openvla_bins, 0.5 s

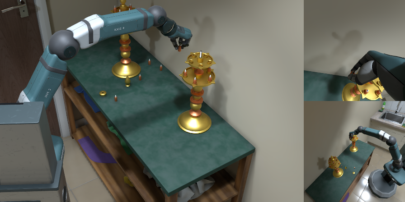R 114 -223 1669, -5 53 85, 99 -11 13, 0, tips 15 37 124, 16 59 125, 7 45 63. Base. Camera 1253, 0 -76 -65

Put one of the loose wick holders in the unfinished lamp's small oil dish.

192 128 81 127 145 143 0 128 128 128 128 128 128 128 128 128 128 128 128
